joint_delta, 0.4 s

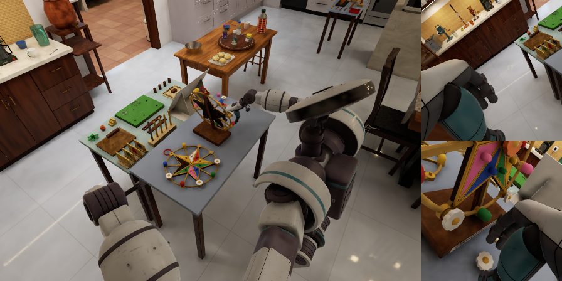R joints 38 60 -34 85 75 -47 -17, 703 -482 869, 2 3 -100, 91 41 4, 51, tips 21 22 153, 33 94 155, 9 94 155. L joints 77 108 -47 118 96 -66 15, 465 583 1333, 3 0 -100, -100 0 -3, 50, tips 21 -23 153, 34 -93 155, 9 -93 155. Torso joints 549. Base. Camera -61 690 2085, 44 -54 -71, -79 -62 -2

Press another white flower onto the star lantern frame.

R512481495475495503477501t500500500i500500500m500500500 L500500500499500500500501t500500500i500500500m500500500 B500500500
